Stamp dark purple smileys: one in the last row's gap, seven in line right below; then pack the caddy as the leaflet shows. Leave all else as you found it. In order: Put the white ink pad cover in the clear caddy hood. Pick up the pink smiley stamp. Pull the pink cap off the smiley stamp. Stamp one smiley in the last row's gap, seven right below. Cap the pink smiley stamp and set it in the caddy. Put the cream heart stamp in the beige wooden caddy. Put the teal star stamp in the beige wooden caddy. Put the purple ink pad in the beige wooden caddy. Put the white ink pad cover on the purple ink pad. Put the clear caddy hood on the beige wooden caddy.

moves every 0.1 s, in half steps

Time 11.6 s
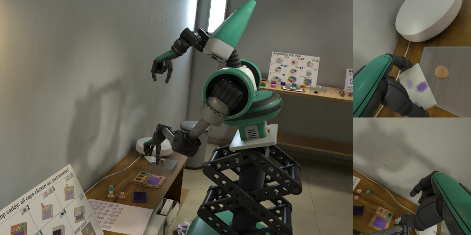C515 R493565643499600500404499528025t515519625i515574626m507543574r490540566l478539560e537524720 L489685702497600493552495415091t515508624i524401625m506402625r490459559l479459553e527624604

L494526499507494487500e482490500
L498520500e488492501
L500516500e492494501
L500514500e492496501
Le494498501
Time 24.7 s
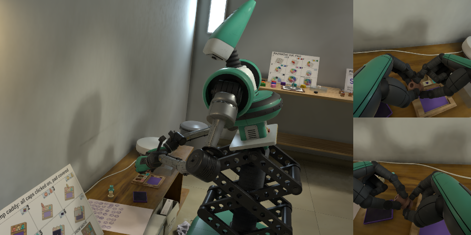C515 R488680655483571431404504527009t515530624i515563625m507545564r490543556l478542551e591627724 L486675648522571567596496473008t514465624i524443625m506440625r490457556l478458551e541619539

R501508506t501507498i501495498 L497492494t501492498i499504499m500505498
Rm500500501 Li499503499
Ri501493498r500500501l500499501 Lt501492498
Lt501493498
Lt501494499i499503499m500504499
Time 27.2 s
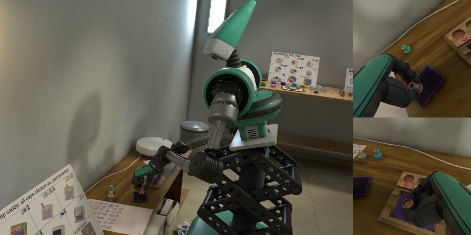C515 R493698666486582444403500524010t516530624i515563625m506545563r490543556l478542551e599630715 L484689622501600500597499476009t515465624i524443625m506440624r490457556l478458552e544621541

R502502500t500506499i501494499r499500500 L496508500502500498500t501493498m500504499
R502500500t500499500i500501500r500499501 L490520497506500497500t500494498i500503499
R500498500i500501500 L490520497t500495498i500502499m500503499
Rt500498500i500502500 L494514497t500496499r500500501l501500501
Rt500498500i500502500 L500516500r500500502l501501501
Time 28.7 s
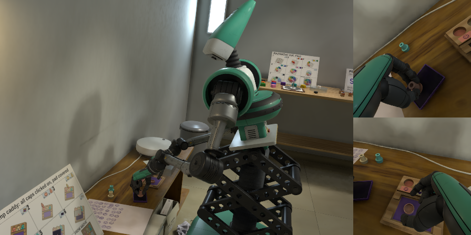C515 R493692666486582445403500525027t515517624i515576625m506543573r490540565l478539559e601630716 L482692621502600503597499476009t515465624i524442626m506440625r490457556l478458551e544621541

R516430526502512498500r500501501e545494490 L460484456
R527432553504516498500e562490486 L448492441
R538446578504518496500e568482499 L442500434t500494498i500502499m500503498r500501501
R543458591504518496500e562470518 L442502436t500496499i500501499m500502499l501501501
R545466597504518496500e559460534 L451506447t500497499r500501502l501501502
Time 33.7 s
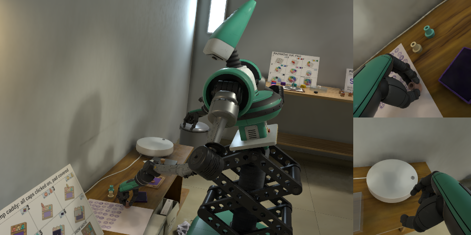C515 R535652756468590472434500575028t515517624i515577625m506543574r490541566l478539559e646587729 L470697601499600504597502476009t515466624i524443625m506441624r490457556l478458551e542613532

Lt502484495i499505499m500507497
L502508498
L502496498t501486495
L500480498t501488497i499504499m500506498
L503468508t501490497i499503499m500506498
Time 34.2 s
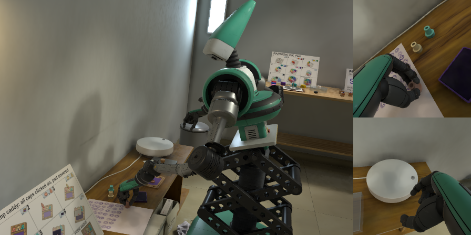C515 R535652756468591472434500575028t515517624i515577625m506543574r490541566l478539559e646588729 L470695601500600504597501476008t515465624i524443625m506440625r490457556l478458551e542613531

L510470519t500493498i499502499m500504498r500499499
L524480541t500496499i500501500m500503499r500499500
L534488560t500497499r500500501l501500501
L543494575r500501503l501501502
L543498575i500501499m500503499l501501503e512536541
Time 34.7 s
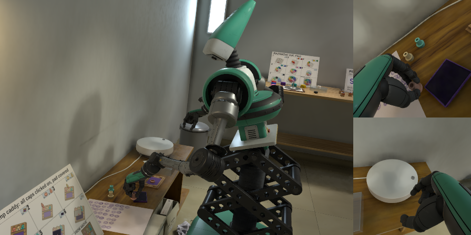C515 R535652756468591472434500575028t515517624i515577625m506543574r490541566l478539559e646587729 L477691612500600504597501476010t515466624i524443626m506440625r490457557l478459552e544617535

L536500562r500501502e509528535
L524502541r500501502e506518525
L512506519l500500501e505512515
L503510506t500494498i499502499m500504498e501506508
L502518500t500493498r500500499l500500499e501506506
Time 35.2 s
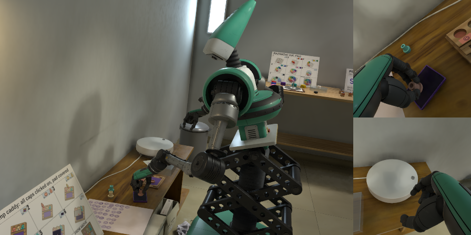C515 R535652756468591472434500575028t515517624i515577625m506543574r490541566l478539559e646587729 L482692622500600504597501476010t515466624i524443625m506440625r490459560l478460554e546621541

L502526500r500499498e503506508
L502524500t500491498i499503499m500505498r500499497l500499498
Lt500490497i499504499l500499498
Lt501488496m500506498r500499498
Lt501486496i499504499
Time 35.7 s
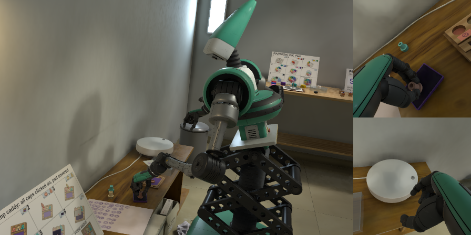C515 R535652756468591472434500575028t515517624i515577625m506543574r490541566l478539559e646587729 L482695622499600504597502476009t515466624i524443625m506441624r490457557l478459552e546622542

Li499505499
L502494496
L500478496t501488496i499504499r499500499l500500499
L493472489t500490497i499503499m499506498
L486480475500500502500t500496499i500501500m500503499
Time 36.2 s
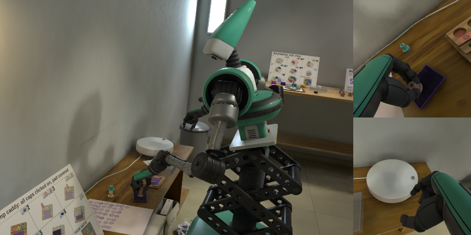C515 R535652756468591472434500575028t515517624i515577625m506543574r490541566l478539559e646587729 L482692621500600504597501476009t515465624i524443626m506440625r490457556l478459551e546621540

L475492445t500498499r500500501l501500501
L464498418r500501503l501501502
L454500401i500501499m500502499l501501503e481444446
L454504399t500496499r500501503l501501503
L462506420
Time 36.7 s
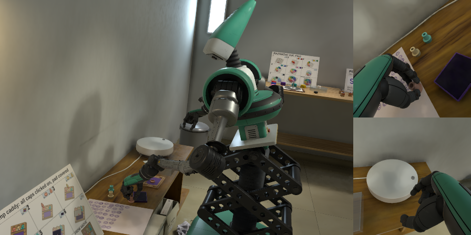C515 R535652756468591472434500575028t515517624i515577625m506543574r490541566l478539559e646587729 L474691604499600504597502476010t515467624i524443625m506440625r490458559l478460553e543610529

L475514445t500494499m500504499
L489516473t500492498i499503499m500505498r500500499l500499499
L497514490r500499497l500499498
L500518500
L502528502t500494498l500499498
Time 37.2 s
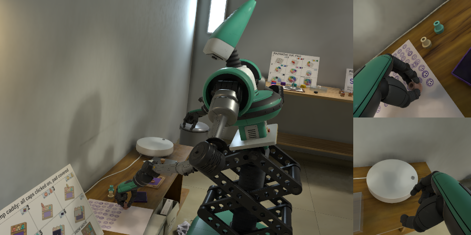C515 R535652756468591472434500575028t515517624i515577625m506543574r490541566l478539559e646587729 L469695594499600504597502476009t515466624i524443625m506440625r490458558l478459553e543608527

L502524500l500500499
L502512500i499502499
Lt501491498i500501500
Lt501488496i499503499m499505498
Lt501484495i499505499m499506498r500500499
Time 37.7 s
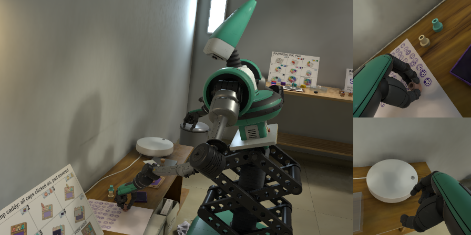C515 R535652756468590472434500575028t515517624i515577625m506543574r490541566l478539559e646587729 L469697594498600504597503476009t515466624i524443625m506441624r490458557l478459552e543610529

L502496498t501485495r500499499l500499499
L502478496
L497474488t501488496i499505498
L496482476t500493498i499502499m501504498r500500499
L495494467t500494498
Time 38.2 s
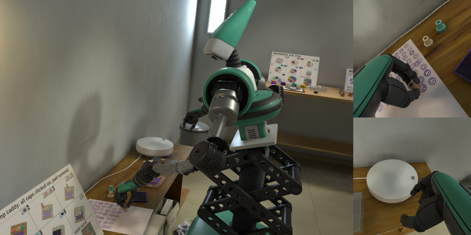C515 R535652756468591472434500575028t515517624i515577625m506543574r490541566l478539559e646587729 L469693592499600504597502476008t515465624i524443625m506440625r490457556l478458551e543606526

L495498467
L496502476i500503499m500505498r500500501
L499508490t500492498
L502518498m499506498
L502528500r500500499
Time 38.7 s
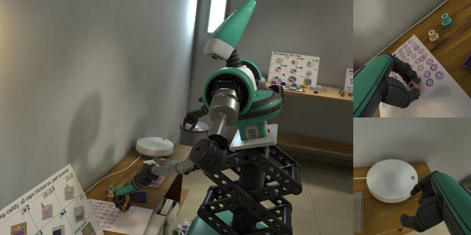C515 R535652756468591472434500575028t515517624i515577625m506543574r490541566l478539559e646587729 L468695587499600504597502476009t515465624i524443625m506440625r490457557l478458551e543605524

L502524500
Lm500505498
hold
Lt501490497
Lt501489497
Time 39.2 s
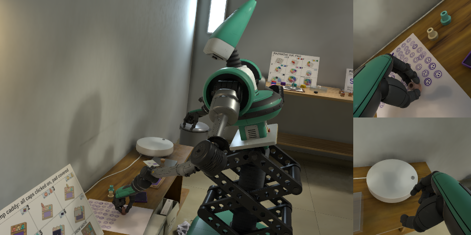C515 R535652756468590472434500575028t515517624i515577625m506543574r490541566l478539559e646587729 L468697587498600504597503475009t515466624i524444625m506441624r490457556l478458551e543606526

L502496498
L502478498
L503468508t500491497i499503499
L510470523t499495499i499502500m500504499e493490493
L519480548t499496499r500500501l501501501
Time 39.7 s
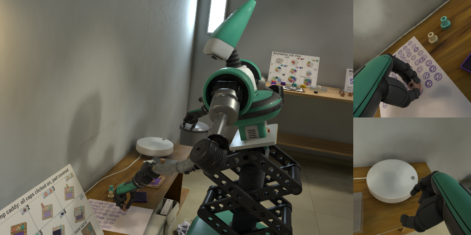C515 R535652756468591472434500575028t515517624i515577625m506543574r490541566l478539559e646587729 L469692589499600504597502476009t515465624i524443625m506440625r490457556l478458551e543604524

L529488575i499501500
L535494592t500496499m500503499r500501502l501501502
L539498594r500501502l501501502
L537498594t500497499r500501503l501501502
L535500592t500498499m500502499l500501502e507548555
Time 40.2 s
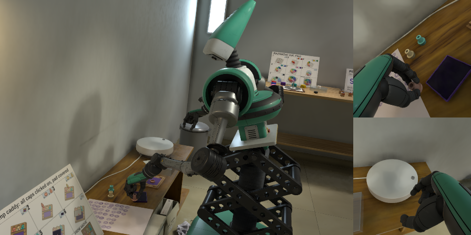C515 R535652756468591472434500575028t515517624i515577625m506543574r490541566l478539559e646587729 L478691610499600504597502476010t515466624i524442626m506440625r490458559l479460553e545616533

L529500575r500501503l500500502
L519502548l500500502
L510506523t500495499
L505510509t500494499m500503499
L502518502i500502499r500499499l500500499
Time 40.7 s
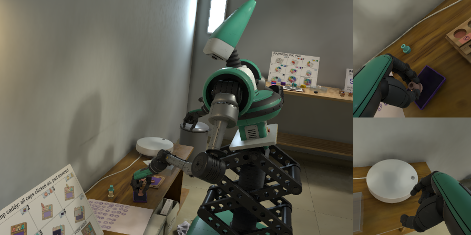C515 R535652756468591472434500575028t515517624i515577625m506543574r490541566l478539559e646587729 L482692622499600504597502476010t515466624i524442626m506440625r490459562l478460556e546622541

L502528500r500499498
L502524498t500496499
L502512498i500501500m500503499
Lm500501500
hold
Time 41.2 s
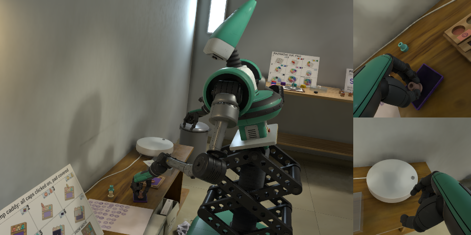C515 R535652756468591472434500575028t515517624i515577625m506543574r490541566l478539559e646587729 L482695622498600504597503476010t515466625i524443626m506441624r490458560l478460554e547623542

hold
L500496498
L500478498
L493472487
L489478471t500497499r500500501
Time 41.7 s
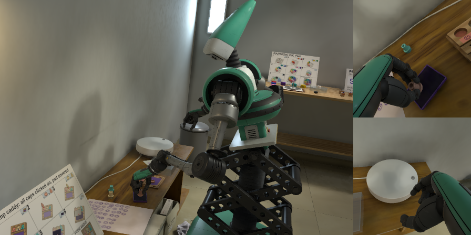C515 R535652756468591472434500575028t515517624i515577625m506543574r490541566l478539559e646587729 L482691620499600504597502476010t515466625i524443626m506440625r490458560l478460554e547622541

L480492440l501500501
L469496410t499498499r500501501e488448440
L463498390t499497499r500501501e484434434
L461500386t500496499m501503499e486430438
L461502388e487434448
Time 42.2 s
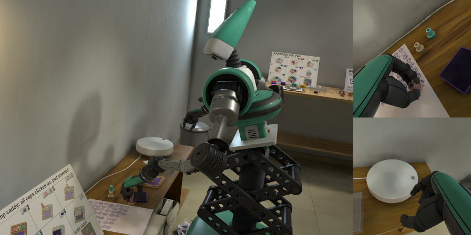C515 R535652756468591472434500575028t515517624i515577625m506543574r490541566l478539559e646587729 L474691596499600504597502476010t514466624i524443626m506440625r490459561l479460555e544608527

L463504390m500503499r500500499e488438459
L469508410e491454473
L480512440
L491516471
L497514490
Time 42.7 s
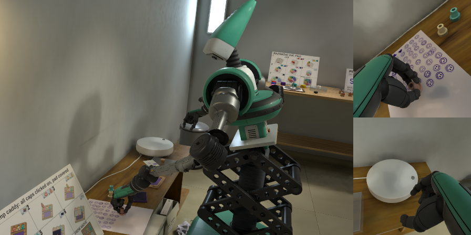C515 R535652756468591472434500575028t515517624i515577625m506543574r490541566l478539559e646587729 L468693580499600504597502476010t515466624i524443626m506440625r490459561l479460555e542599521

L500520498
L502526502
L502524502
hold
Lt500494499l500500499
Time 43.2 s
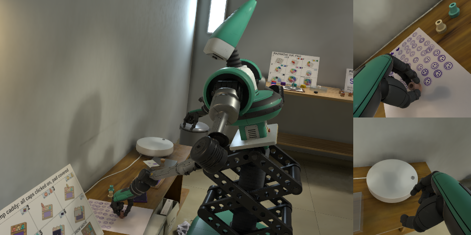C515 R535652756468590472434500575028t515517624i515577625m506543574r490541566l478539559e646587729 L468697580498600504597502475010t515467625i524443626m506441624r490459561l479460555e543602523

Lt500492498i499502499r499499499
Lm500502500r499499498l500499498
L502496498r500499498
L502478498r500499498l500499498
L497474488t500492498i499503499m500503499r500499498
L496482476t500495499
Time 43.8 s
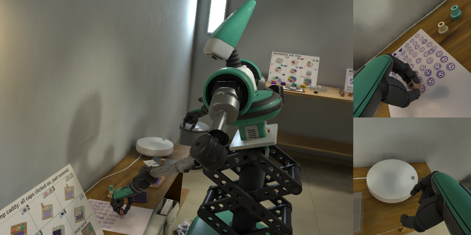C515 R535652756468591472434500575028t515517624i515577625m506543574r490541566l478539559e646587729 L468694579499600504597502476010t515466624i524442625m506440625r490458558l478459552e542599521

L495494467t500496499i500502500m500503499r500500501
L495498465m500502499l501501501
L496502476t500496499r500501502l501501502
L499508488
L502518498t500497499i500501499r500501502
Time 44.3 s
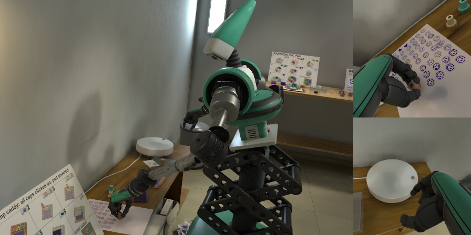C515 R535652756468591472434500575028t515517624i515577625m506543574r490541566l478539559e646587729 L467694573499600504597502475010t515466625i524443626m506440625r490459560l479460554e542596519

L502526500t500498499l500500502
L502524500i500500499m500501499r500500502
Lt500496499i499501500m500502499
Lt500491498i499502500m500502500
Lt501487497i499504499m500504500r500500498l500500499
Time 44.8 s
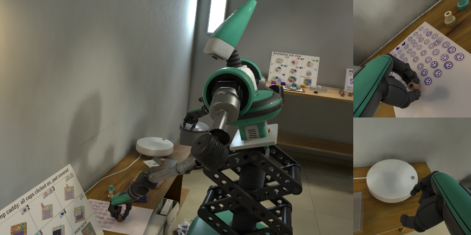C515 R535652756468590472434500575028t515517624i515577625m506543574r490541566l478539559e646587729 L467697573499600504597502475010t515467624i524443626m506441624r490459562l479460556e543599521

Lt501482494i499507497m500507498l500499498
L502494498t501485495i499506498m500506499r500500497
L502478500t501488496i499505498m500504499r500499497l501499498
L501468510t500490497i499504498l500499498
L507470527t500496499i499502499m500503499r500499498
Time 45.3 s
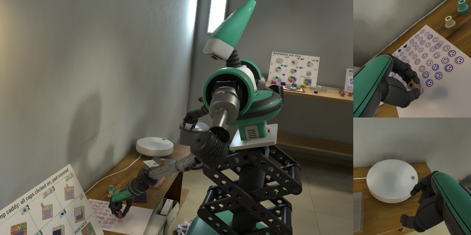C515 R535652756468591472434500575028t515517624i515577625m506543574r490541566l478539559e646587729 L467694574499600504597502476008t515465624i524443625m506440625r490458558l479459553e542596519

L517480554i499501500l500500499
L526488583r500500501l501501500e504534519
L530494599l501501501e507552529
L532498604t499496499m500503499e508560537
L534500604t499497499r500501502l500500502e510564545
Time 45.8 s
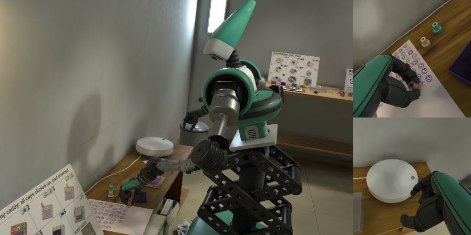C515 R535652756468591472434500575028t515517624i515577625m506543574r490541566l478539559e646587729 L473691593499600504597502476010t515466624i524442626m506440625r490458558l479459553e544605524

L534498606e509562551
L532498604t500496499
L532500602l500501501
L526502581
L517502554
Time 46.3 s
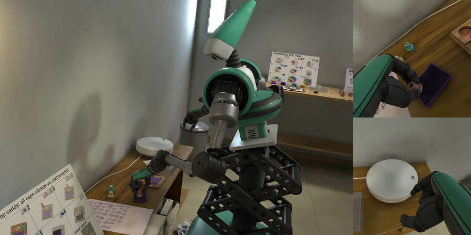C515 R535652756468591472434500575028t515517624i515577625m506543574r490541566l478539559e646587729 L482691620499600504597502476010t514466624i524443626m506440625r490459560l478460555e546620538

L508506525
L503510508
L502518502
L502526500
L502524500
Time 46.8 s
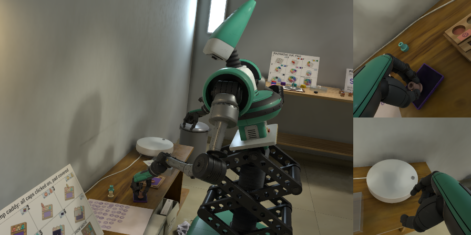C515 R535652756468591472434500575028t515517624i515577625m506543574r490541566l478539559e646587729 L482695622499600504597502476010t514466624i524443626m506440625r490459560l478460555e547623542

L502512498
hold
Lt500494499
Lt500493498l501499499
L502496498r499499499
L500478498
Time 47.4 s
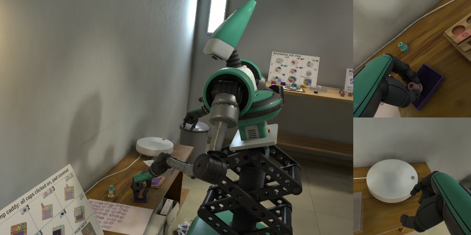C515 R535652756468591472434500575028t515517624i515577625m506543574r490541566l478539559e646587729 L483695622499600504597502476010t515466624i524443626m506440625r490459560l479459554e548623542

L495472489t499495498l500500499e492484481
L490478475t499496499e491478473
L485490448l500501500e494468461
L478496421t500496499r500500501e495456447
L473498405i500501500l501500501e494444441
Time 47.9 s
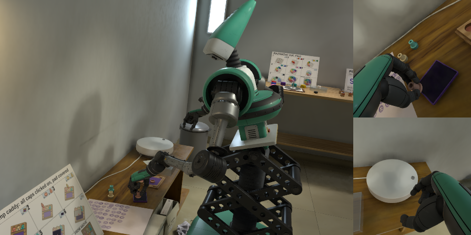C515 R535652756468590472434500575028t515517624i515577625m506543574r490541566l478539559e646587729 L480691612499600504597502476010t514466624i523443626m506440625r490458559l478460554e546616534

L474500403e492442443
L472500403e491440449
L472500403e490440455
L472500401e492438461
L472500401500498500500i500501499e491442467
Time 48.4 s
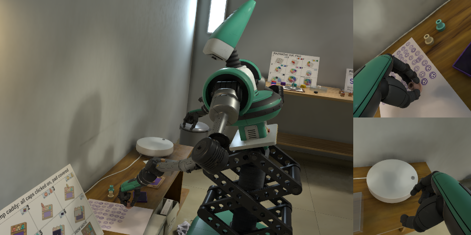C515 R535652756468591472434500575028t515517624i515577625m506543574r490541566l478539559e646587729 L472691588499600504597502475010t514466624i524442626m506440625r490458560l479460555e544601522

L472500403t500497499e489446473
L473504407r500501501e488452477
L477510423t500496499m500503498
L485514448t500494499m500504498
L494514475t501492498i499502499r500499498l500500499
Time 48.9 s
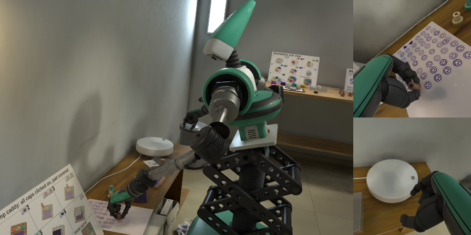C515 R535652756468591472434500575028t515517624i515577625m506543574r490541566l478539559e646587729 L466692567499600504597502476010t514466624i524443625m506440625r490459561l479460555e541591517

L499514492m500504498l500500498
L500520500r500499497
L500528500t500493498l500499499
L502524500
Lt500492498i500504499m500505498r500499499l500499499
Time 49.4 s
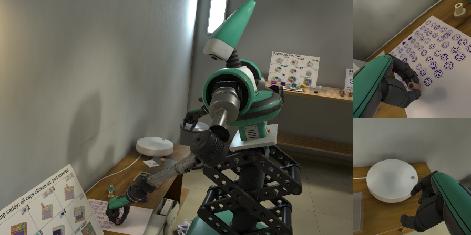C515 R535652756468591472434500575028t515517624i515577625m506543574r490541566l478539559e646587729 L466697566499600504597502476010t515466624i524442625m506441624r490458558l478459553e542595519

L504508500500500500500t500489497r500499498
Lt501486496i499506499m500506499
Lt501486495m500506498l500500499
Lt500487496
L502496498t500489497i499504499m500505499
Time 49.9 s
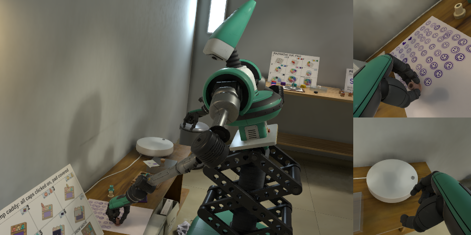C515 R535652756468590472434500575028t515517624i515577625m506543574r490541566l478539559e646587729 L466697566498600504597503476009t515466624i524443626m506441624r490457556l478458551e542596519

L502478498t500491497i499503498m500504499
L499474490t500493498i499502499m500503499
L496482476t499496499i499501499m500503499
L495494467t499497499m500502499r500501502l501501502
L495498465m500503499r500501503
